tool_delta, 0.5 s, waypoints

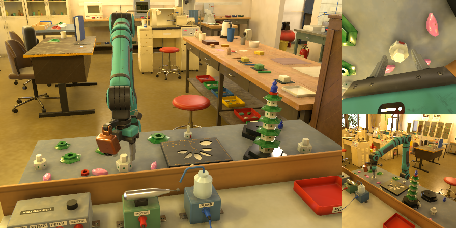R -174 563 998, 0 100 0, 91 0 -42, 65. Camera 619, 0 37 93, 100 0 0

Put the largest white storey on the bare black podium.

R500500537500500500500
